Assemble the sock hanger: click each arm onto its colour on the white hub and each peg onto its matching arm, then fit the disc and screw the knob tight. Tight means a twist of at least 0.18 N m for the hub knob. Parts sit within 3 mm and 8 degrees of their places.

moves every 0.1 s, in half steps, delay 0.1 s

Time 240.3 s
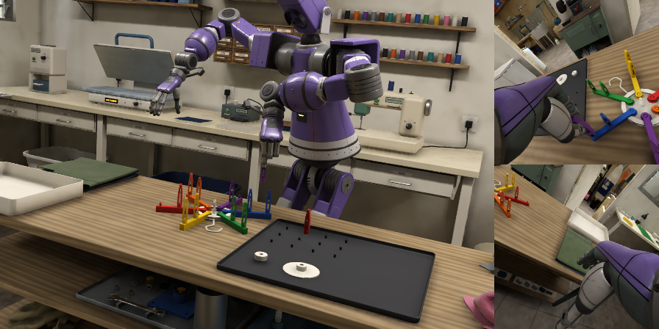C513 R429568751500600500444500417096t515488623i521606624m504606625r487607622e479477819 L518584628499600499497501600000t514466624i516445625m506455563r490462559e578519613

L444530592500484500500e366492546
L453548575500488498500e392506550
L464560555500492500500e427528544
L480562531502494500500e462538530
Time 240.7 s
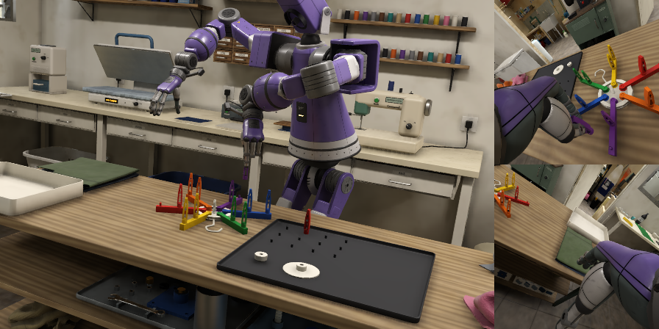C513 R429568751500600500444500417096t515488623i521606624m504606625r487607622e479477819 L506590648500600498486502599000t514466624i516445625m506455563r490462559e550519622

L494550511e487530514
L500528502
hold
L500500500
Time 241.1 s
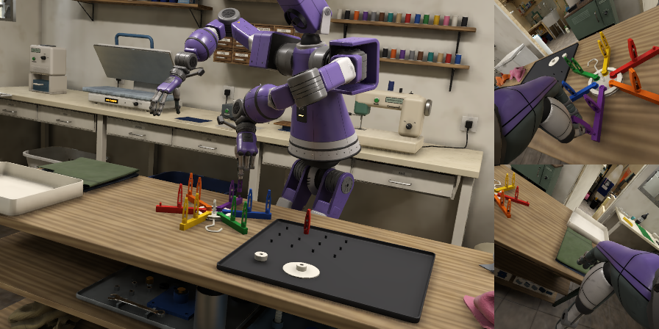C513 R429568750500600500444500417096t515488623i521606624m504606625r487607622e479478819 L504601652500600499483501599000t514466624i516445625m506455563r490462559e545526626

hold
hold
L502506500500502500500
L502512502
L502512502
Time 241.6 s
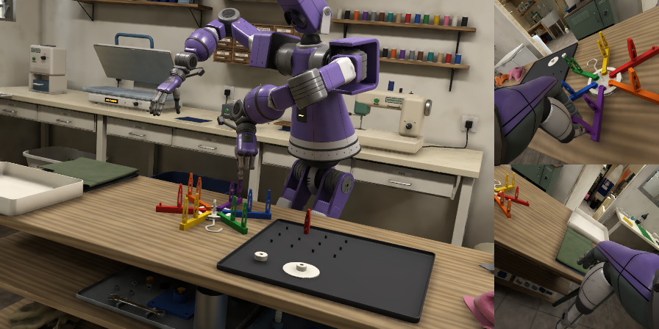C513 R429568751500600500444500417096t515488623i521606624m504606625r487607622e479478819 L504601652500600499484501599000t514466624i516445625m506455563r490462559e545526626

L500510500
L500510500
L500508500
L500506500
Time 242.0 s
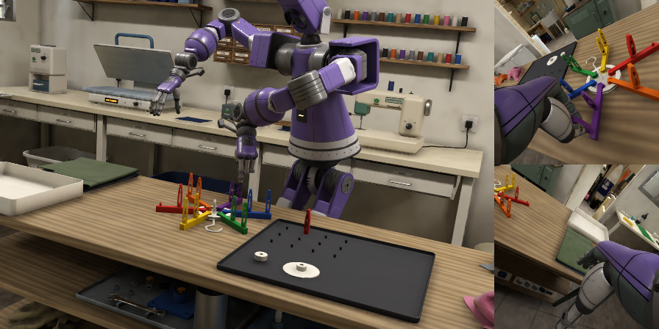C513 R429568751500600500444500417096t515488623i521606624m504606625r487607622e479478819 L504604652500600499484501599000t514466624i516445625m506455563r490462559e545527627

hold
hold
hold
L500510502
L500516502
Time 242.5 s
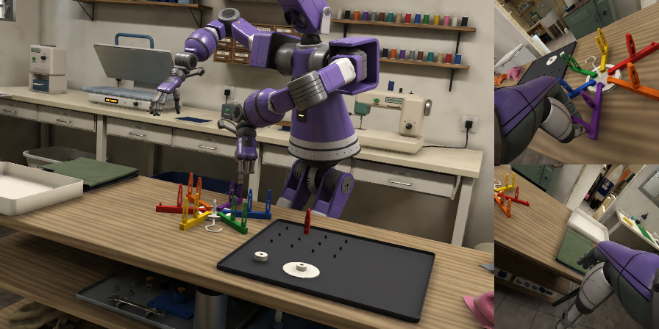C513 R429568751500600500444500417096t515488623i521606624m504606625r487607622e479478819 L504604652500600499484501599000t514466624i516445625m506455563r490462559e545528627

L502518500500500500500
L502518500
hold
L500512500
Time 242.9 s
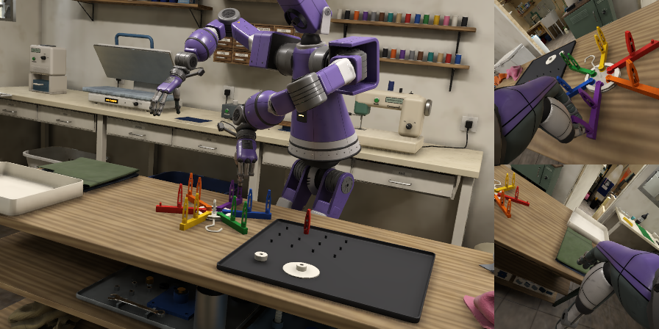C513 R429568751500600500444500417096t515488623i521606624m504606625r487607622e479478819 L504606652499600499484501599000t514465624i516445625m506455563r490462559e545529627

hold
hold
L502506500
L502498500
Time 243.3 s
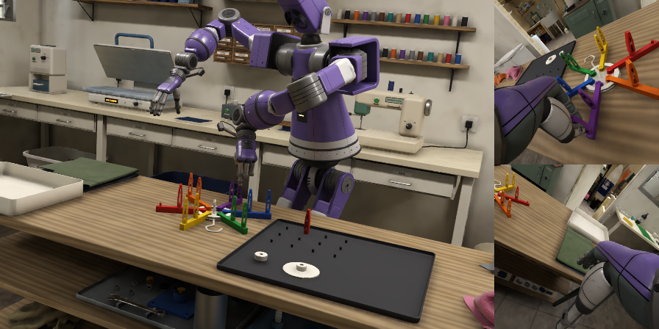C513 R430568751500600500444500417096t515488623i521606624m504606625r487607622e479478819 L503606652499600499484501599000t514465624i516445625m506455563r490462559e545529627

L502494500
L500490500
L500490500
hold
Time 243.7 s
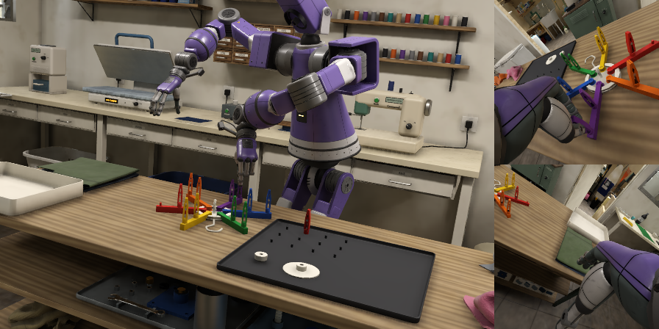C513 R429568750500600500444500417096t515488623i521606624m504606625r487607622e479478819 L504605652500600499484501599000t514466624i516445626m506455563r490462559e545529627

hold
hold
L500504500t503484494i503517493
L500508500t500499500i500501500
L500508500t500501500i500499500
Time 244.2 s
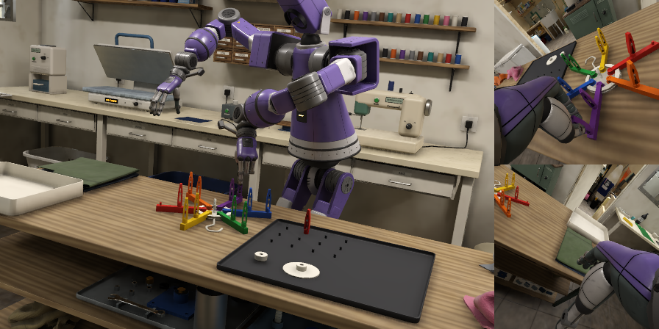C513 R429568751500600500444500417096t515488623i521606624m504606625r487607622e479478819 L504605652500600499484501599000t514466624i516445626m506455563r490462559e545528627

Lt500501500i500499500
L500498500t501501499i500498499
L500494500t500502500
L500476500t501508500i499489499m500500503r500499503e496482497
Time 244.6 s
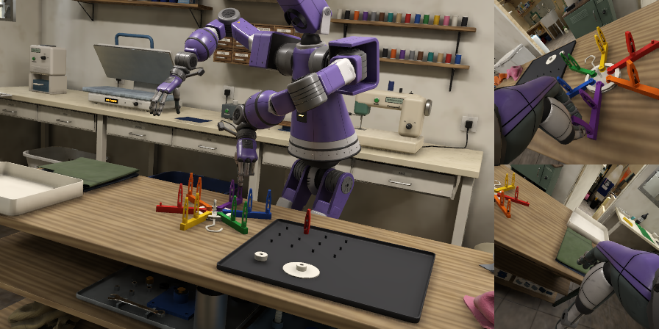C513 R429568751500600500444500417096t515488623i521606624m504606625r487607622e479478819 L504606652500600499484501599004t514468624i516443626m506455563r490462559e545529627

L500460500t501512501i499485500m500501504r500499505
L503450492500502500500t501509500i499488500m500501508r500499505
L509450481500504500500t500503500r500499504
L520462457500510500500m500500506
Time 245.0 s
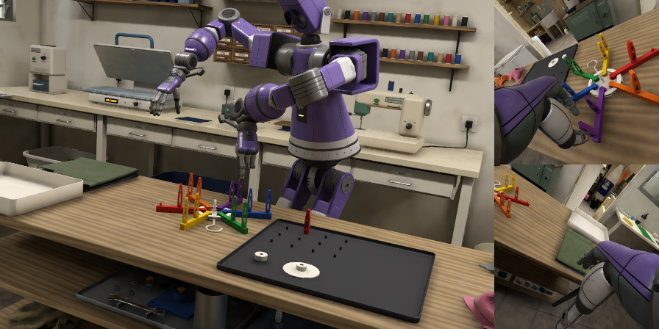C513 R429568751500600500444500417096t515488623i521606624m504606625r487607622e479478819 L504598652499600499485501599021t515479624i515429625m506457568r490461563e546524625

L532476432500516500500r500499502e568460459
L545488414500520498500e591460455
L552496408500522498500m500500501e609466458
L559500407500522500500e620472466
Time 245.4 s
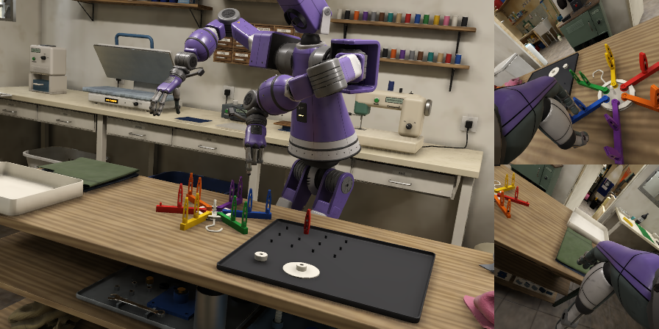C513 R429568750500600500444500417096t515488623i521606624m504606625r487607622e479478819 L510592639500600499495501600021t515478624i515428625m506457573r490460566e560516617

L560500409500522500500e626476477
L566500410500524500500e632480488
L568500414500524500500e640494502
L571500419500522500500e637506516
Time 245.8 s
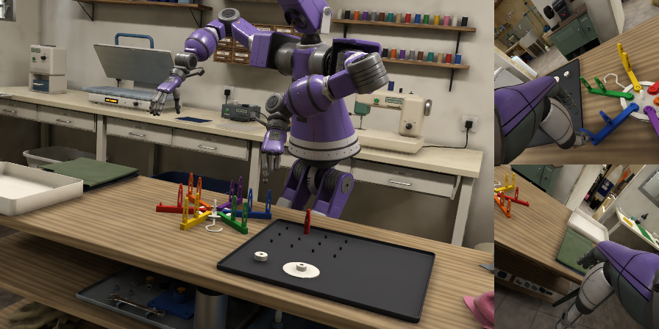C513 R429568750500600500444500417096t515488623i521606624m504606625r487607622e479478819 L524592619500600499513501599021t515478624i515428625m506457574r490460566e587511612

L575498420500522500500
L576502426500522500500
L573502429500520500500
L565512442500518500500
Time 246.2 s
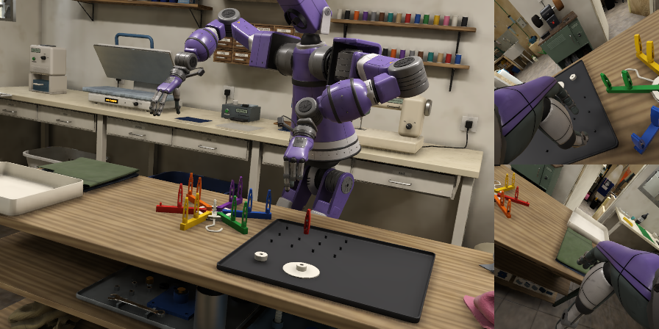C513 R429568750500600500444500417096t515488623i521606624m504606625r487607622e479478819 L540592602500600500530500595021t515478624i515428625m506457574r490460566e615511617

L552522458500514500500
L530534477500508500500
L514540488
L502526498
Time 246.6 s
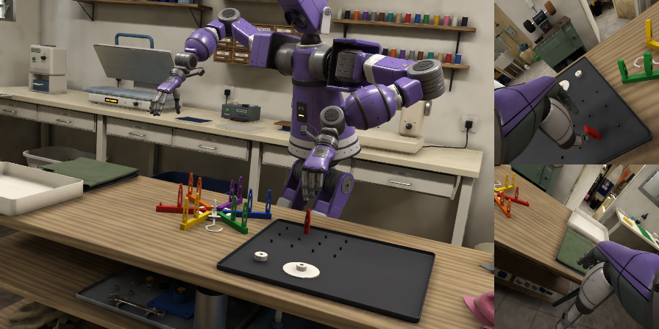C513 R429568751500600500444500417096t515488623i521606624m504606625r487607622e479478819 L551596592500600500540500592021t515478624i515428625m506457574r490460566e627512623

L500510500
hold
hold
L500516500t500498500i500502500
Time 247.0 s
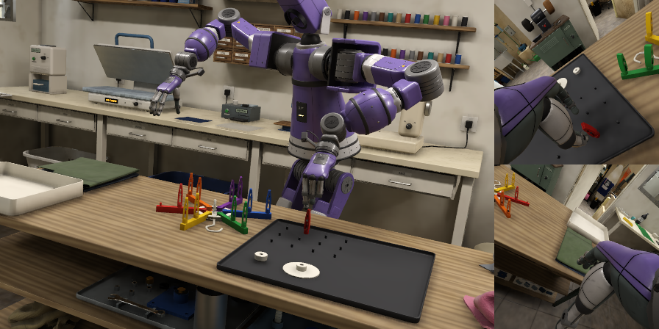C513 R429568751500600500444500417096t515488623i521606624m504606625r487607622e479478819 L551600592500600500540500592021t515478624i515428625m506457574r490460566e626513623

L500530500t500496500i500504500
L500536500t500496500
L500532500t500496500i500504500
L500524500t500497500i500504500
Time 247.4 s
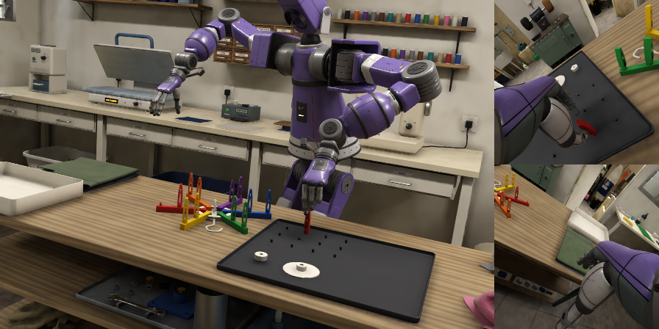C513 R429568751500600500444500417096t515488623i521606624m504606625r487607622e479478819 L551605592500600500540500592016t515475624i515431625m506457574r490460566e623514621

L500514500t500497500i500504500
L500508500t500497500i500504500
Lt500497500i500504500
L500500500t500496500i500504500
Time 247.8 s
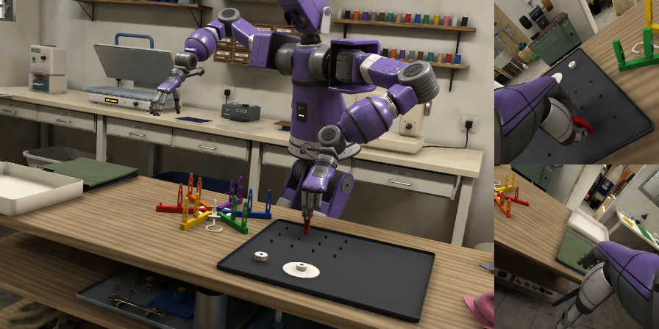C513 R429568751500600500444500417096t515488623i521606624m504606625r487607622e479478819 L551609592500600500540500592011t515471624i516435625m506457574r490460566e621515620

Li500504500
Lt500496500i500505500
Lt500496500i501505500
Lt500496500i501505500
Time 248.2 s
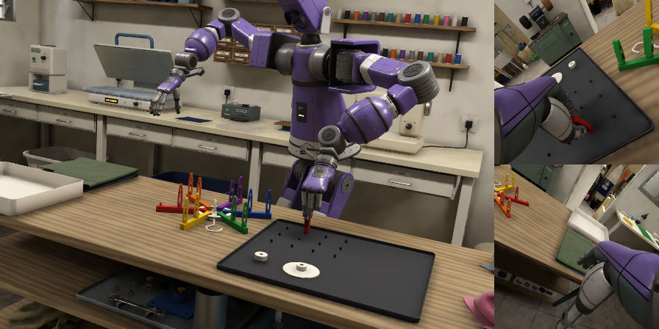C513 R429568751500600500444500417096t515488623i521606624m504606625r487607622e479478819 L552609592500600500540500592004t515467624i516440625m506457574r490460566e621515620

Lt500496499i501505499
Lt501484494i502516493m500500498r500500498
L500498500t503473488i505526486m500500497r500500497
L500492500t504470485i506529484m500500497r500500497
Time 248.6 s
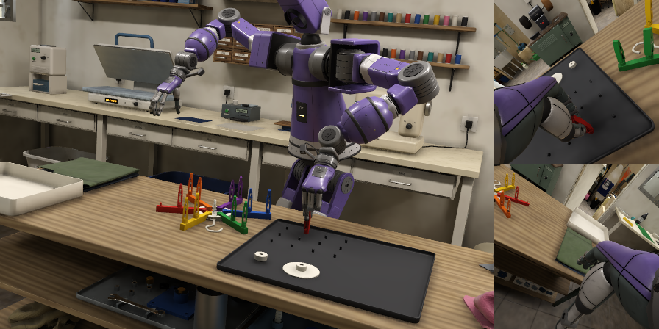C513 R429568751500600500444500417096t515488623i521606624m504606625r487607622e479478819 L551609592500600500540500592000t515465624i516443625m506457573r490460566e621515620

L500486500t504470486m500500497r500500497
L500478500m500500497r500500497
L500474500m500500497r500500497
L500482500m500500497r500500497
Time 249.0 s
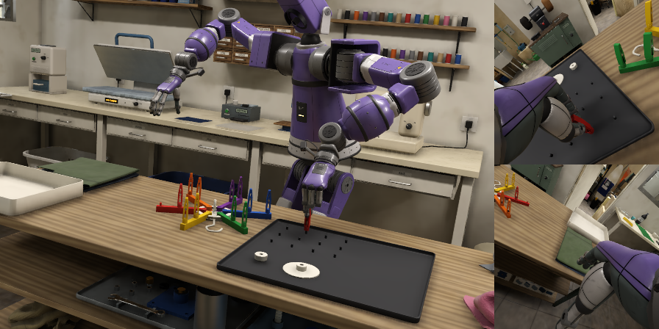C513 R429568751500600500444500417096t515488623i521606624m504606625r487607622e479478819 L551606592500600500540500592000t515464624i516444625m507456569r490459561e623514621

hold
Lm500500497r500499497
hold
Lm500500498r500503501
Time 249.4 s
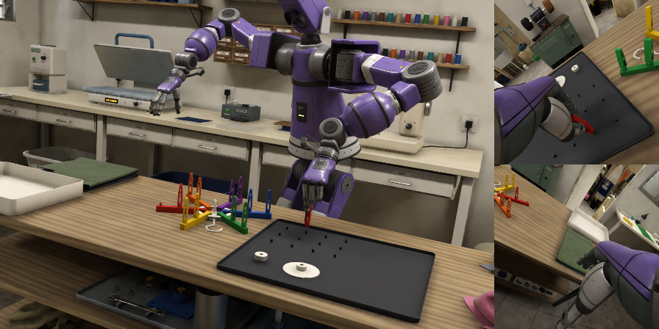C513 R429568751500600500444500417096t515488623i521606624m504606625r487607622e479478819 L551604592500600500540500592000t515464624i516444625m507456566r490459558e624514622

Lr500503501
Lm500500499r500503501
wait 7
L500476500
L498450502
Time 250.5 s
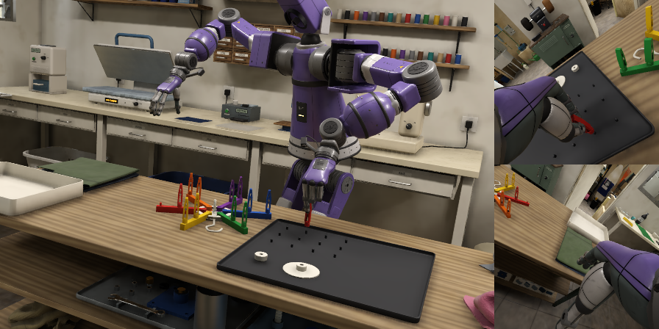C513 R429568751500600500444500417096t515488623i521606624m504606625r487607622e479478819 L551604592500600500540500592000t515464624i516444625m507456564r490462558e624514622

L489422502
L481404505500498500500
L468390507500496500500
L456386509500494500500
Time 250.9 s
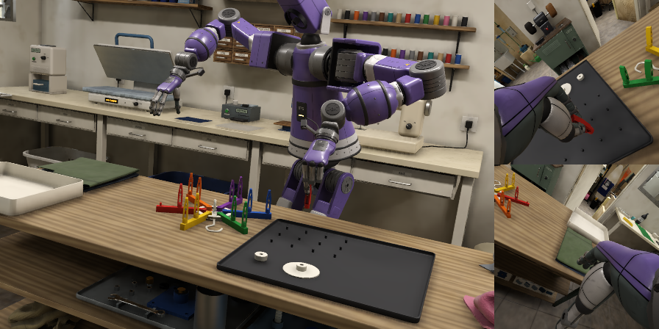C513 R429568751500600500444500417096t515488623i521606624m504606625r487607622e479478819 L549588592500600500539500592000t515464624i516444625m507456564r490462558e629512624

L443388513500492500500
L430398516500490498500
L418408518498488498500
L407418521498486500500
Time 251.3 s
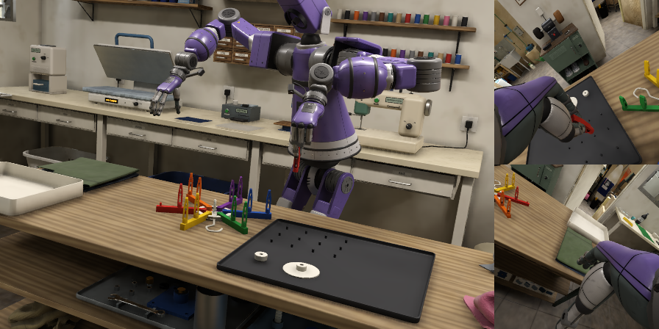C513 R429568751500600500444500417096t515488623i521606624m504606625r487607622e479478819 L538564595500600500533500594000t515464624i516444625m507456564r490462558e622508620

L399430523500484500500
L392442524500484500500e372458476
L388460525498484500500e366462489
L384472527498484500500e364472501
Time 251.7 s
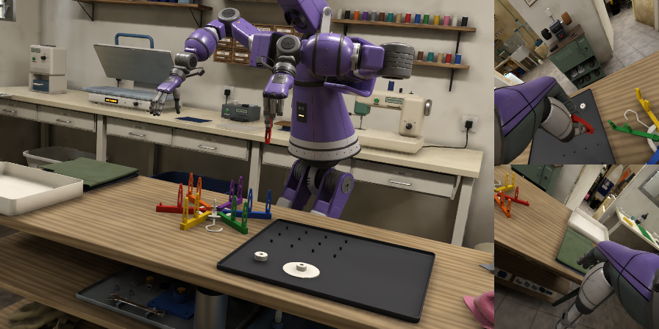C513 R429568751500600500444500417096t515488623i521606624m504606625r487607622e479477819 L516549600500600500523501597000t515464624i516444625m507456564r490462558e597500613

L380486528498482500500e360480514
L380498528498482500500e361488527
L377500530498482502500e363494539
L377500530498482502500e365500552
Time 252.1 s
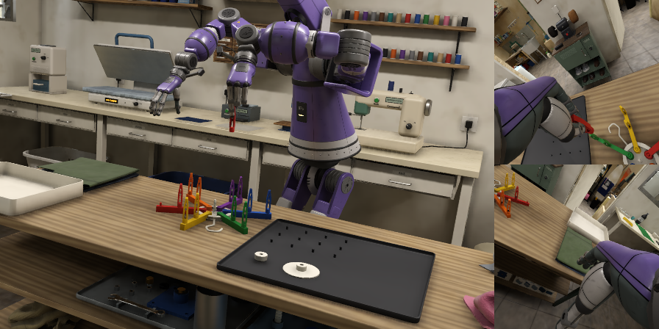C513 R429568751500600500444500417096t515488623i521606624m504606625r487607622e479477819 L491545605501600499510501600000t515464624i516444625m507456564r490462558e567495616

L380500528498484502500e371506565
L382498526498484502500e377508580
L392500524498484502500e387508592
L405502520498486502500
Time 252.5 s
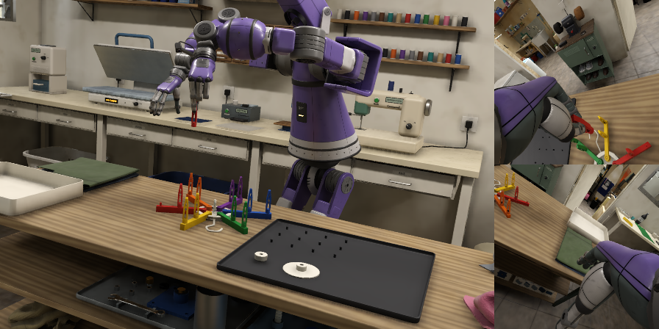C513 R429568750500600500444500417096t515488623i521606624m504606625r487607622e479477819 L464545611501600498496502600000t515464624i516444625m507456564r490462558e538496630

L422498515498490502500
L441500510498494502500
L469500505498496502500
L490500500
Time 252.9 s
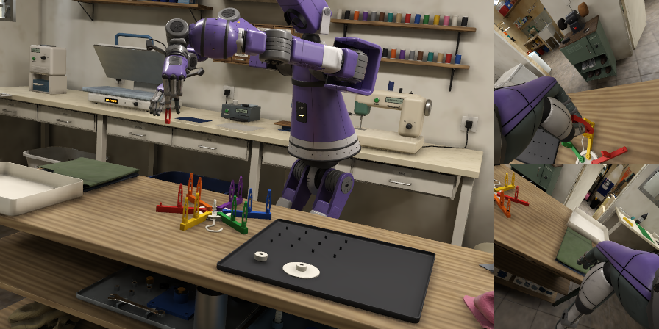C513 R429568751500600500444500417096t515488623i521606624m504606625r487607622e479477819 L447545615501600498487502599000t515464624i516444625m507456564r490462558e519500652

L499500496
hold
hold
hold
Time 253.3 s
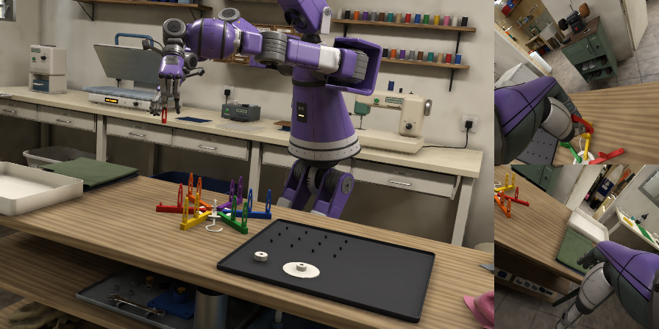C513 R429568750500600500444500417096t515488623i521606624m504606625r487607622e479477819 L446545615501600498487502599000t515464624i516444625m507456564r490462558e517500655

hold
R500504500 L500506498
R500516500500500498500e499524506 L500522498500500498500e499524484
R500532500502500498500e499538506 L498540500e498546465
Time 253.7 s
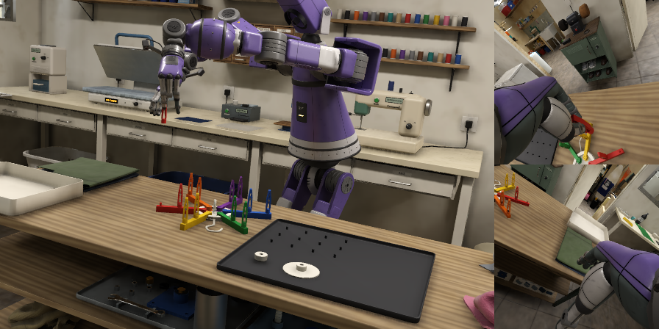C513 R429568751500600500444500417096t515488623i521606624m504606625r487607622e479478819 L446545615501600497487503599000t515464624i516444625m507456564r490462558e517501655

R502544500502500498500e498542498 L498550500502500498500e500564451
R500548500e497542495 L498548498e500570453
R500548498e497542495 L500548498500500500500e501570462
R500548500e499540496 L502544500e499570469
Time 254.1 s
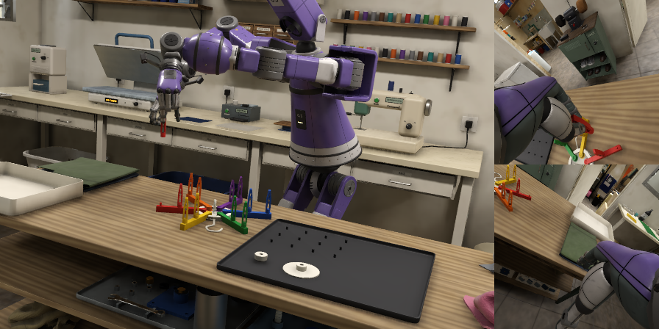C513 R430578751501600502444502417096t515488623i521606624m504606625r487607622e478487819 L446556615502600499487501599000t515464624i516444625m507456564r490462558e517513647

R500538500e503534496 L500534500e498560475
R500536500e505534497 L500534500e497558481
R500536500e505536497 L500536500e497558483
R500540500e502540498 L502540500e496564485
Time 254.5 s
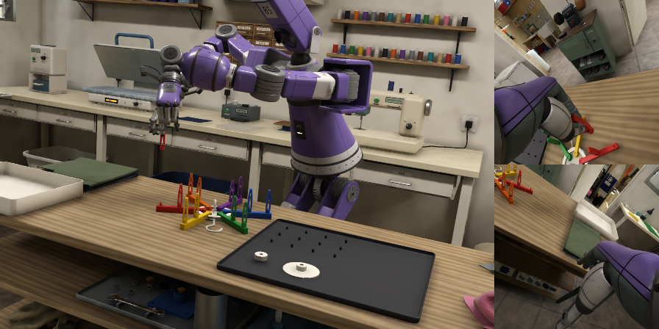C513 R430587751501600501444502417096t515488623i521606624m504606625r487607622e478495818 L446565615502600498487502599000t515464624i516444625m507456564r490462558e517527641

R500540500e502540498 L500536500e496562489
R500540500e502542500 L500538502500500502500e495562491
R500538500e504540501 L500536502e495558493
R498536498498500502500e504540501 L500536500e495554495
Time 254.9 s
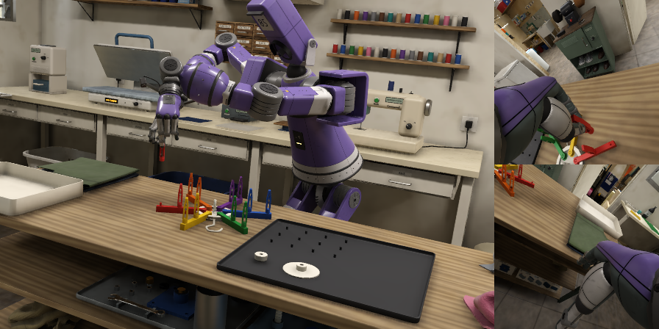C513 R430596751501600501444502417096t515488623i521606624m504606625r487607622e478504818 L446573615502600499487502599000t515464624i516444625m507456564r490462558e516541638

R500538500e504540501 L500536500498500500500e497544493
R500534500e504540503 L500532500e500532490
R500530500e506538503 L500526500e500526488
R500518498e510530504 L500516500e500518490
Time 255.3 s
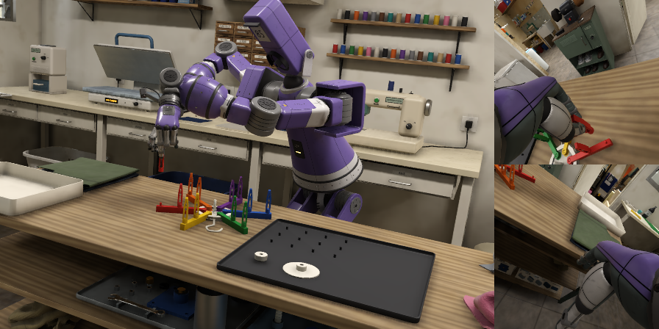C513 R430604751500600500444501417096t515488623i521606624m504606625r487607622e479513818 L446581615501600498487503599000t515464624i516444625m507456564r490462558e515551636

R500506500e506518503 L500504500
R498498500500500502500e502504502 L500498500
hold
L500506500500500500500
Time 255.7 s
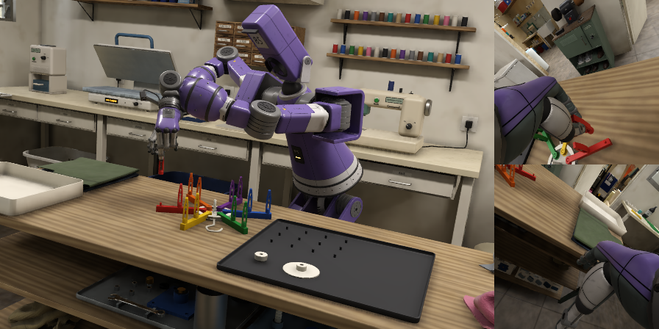C513 R429605750500600500444500417096t515488623i521606624m504606625r487607622e481516819 L446582615501600497487503599000t515464624i516444625m507456564r490462558e515552635

hold
L502506500
L504522501500500502500e510508490
L506540499e517512483
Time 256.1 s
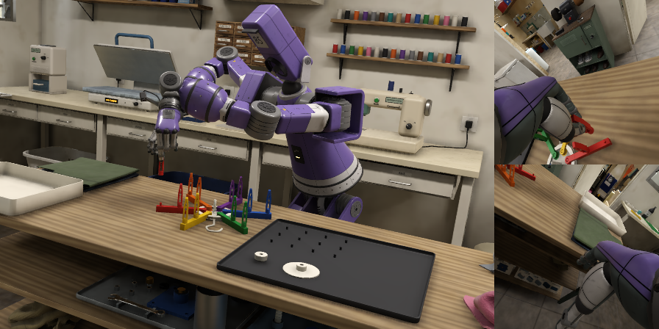C513 R429606750499600500444500417096t515488623i521606624m504606625r487607622e481517819 L446583615501600497487503599000t515464624i516444625m507456564r490462558e515553635

R500502500 L504560499e515518486
L502572500502502500500e510524490
L500564500
L502548500
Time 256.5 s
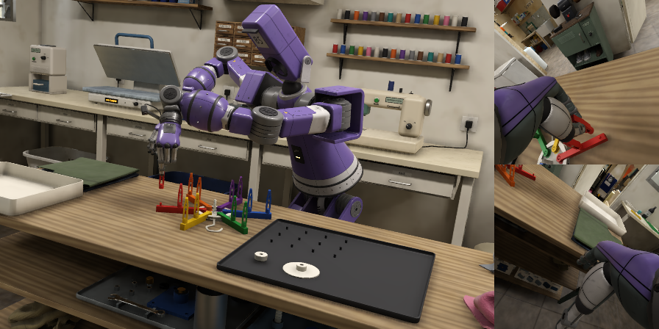C513 R429606750500600500444500417096t515488623i521606624m504606625r487607622e480517819 L447595615500600497487503599000t515464624i516444625m507456564r490462558e518557632

L500524500
L500508500
hold
hold
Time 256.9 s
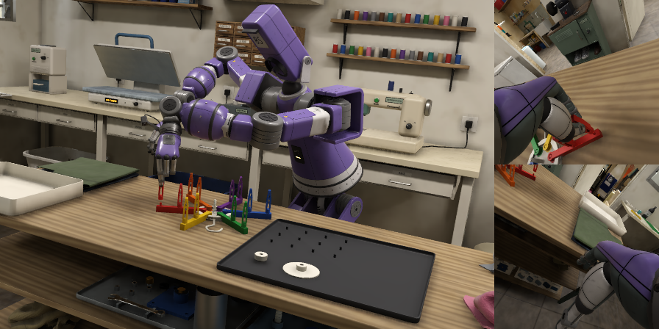C513 R429606750500600500444500417096t515488623i521606624m504606625r487607622e481517819 L447601615500600498488502599000t515464624i516444625m507456564r490462558e519560632

L500504500500498500500
L500510500
L500512500500498498500
L500510500
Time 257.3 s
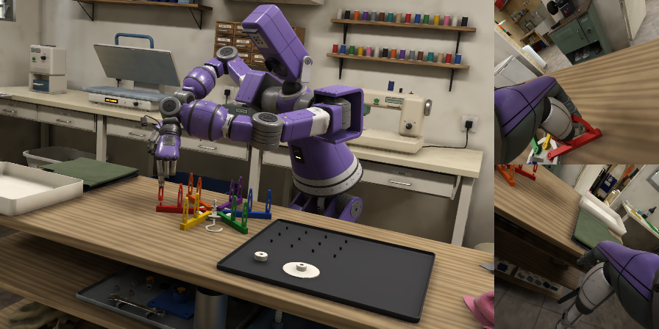C513 R429606750500600500444500417096t515488623i521606624m504606625r487607622e481517819 L447602615500600498487502599000t515464624i516444625m507456564r490462558e519561632

L500508502
L500510500
hold
hold
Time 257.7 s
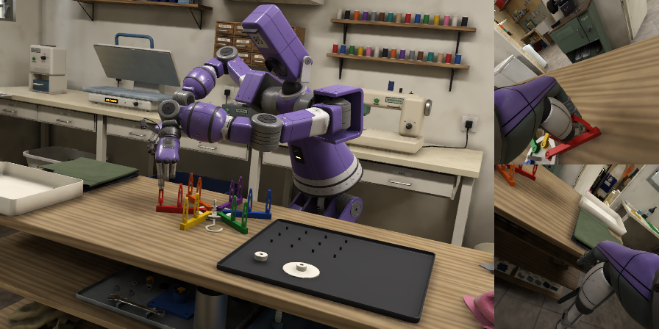C513 R429606750500600500444500417096t515488623i521606624m504606625r487607622e480517819 L447604615501600498486502599000t515464624i516444625m507456564r490462558e518562633

hold
L500510500
L500516500
R500500500 L502518500
L502518500
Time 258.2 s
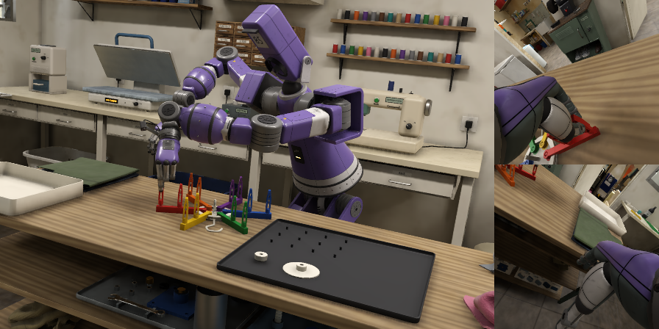C513 R429606751500600500444500417096t515488623i521606624m504606625r487607622e480517819 L447605615500600498486502599000t515464624i516444625m507456564r490462558e518562633

L500516500
L500514500
hold
L500512500
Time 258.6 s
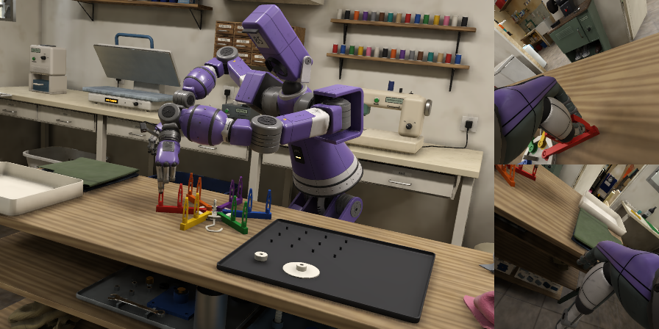C513 R429606751499600500444500417096t515488623i521606624m504606625r487607622e481517819 L447606615500600497486503599000t515464623i516444625m507456564r490462558e518563633

L500506500
L502500500
L502494500
L500488500
hold
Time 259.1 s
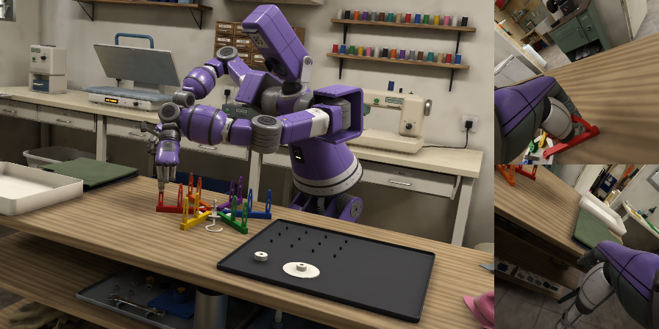C513 R429606750500600500444500417096t515488623i521606624m504606625r487607622e481517819 L447606615501600498486502599000t515464624i516444625m507456564r490462558e518563633

hold
hold
L500504500t503477491i504522490
L500508500t501492497i501508497
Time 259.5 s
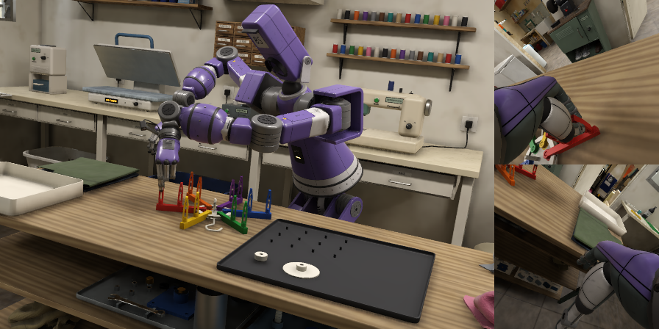C513 R429606750500600500444500417096t515488623i521606624m504606625r487607622e481517819 L447605615501600498486502599000t515464624i516444625m507456564r490462558e518562633

Lt500501500i500499500
Lt500501500i500499500
Lt500501500i500499500
L500494500t500502500i500498500
